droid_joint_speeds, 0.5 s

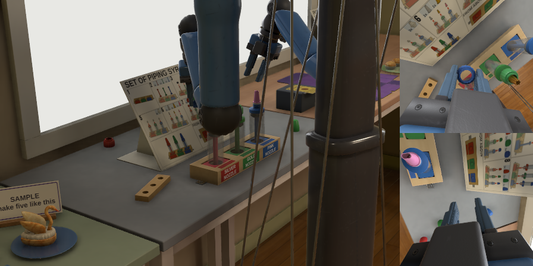R joints 0 3 124 16 -112 -109, 467 -156 1078, 25 26 -93, 84 42 34, 34. L joints -18 -8 135 6 -112 -9, 375 99 1060, 20 -17 -96, -49 -87 5, 34. Torso joints 817. Base. Camera -1122 954 1554, 82 -47 -33, -50 -86 -3

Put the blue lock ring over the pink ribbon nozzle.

[0.00, 0.00, 0.00, 0.00, 0.00, 0.00, 0.64, -0.55, 0.29, -0.20, 0.25, 0.13, -0.52, 1.00, 0.000, 0.000, 0.000, 0.000]
